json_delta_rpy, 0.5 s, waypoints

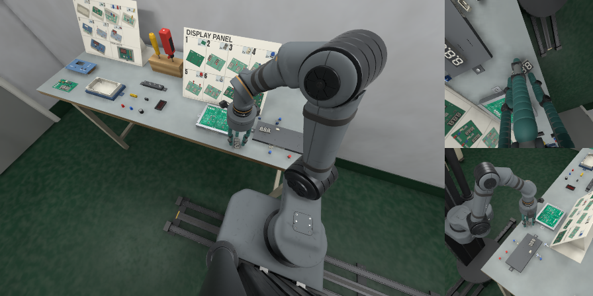R 365 249 22, 0 0 -100, -96 -29 0, 46. Base. Camera 0 190 635, 44 16 -88, 33 -94 0

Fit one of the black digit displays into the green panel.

{"arm": {"position": {"x": -0.1, "y": -0.1, "z": 0.0}, "grip": 0.18}, "base": {"forward": 0.0, "left": -0.3, "turn_left": 0.0}}
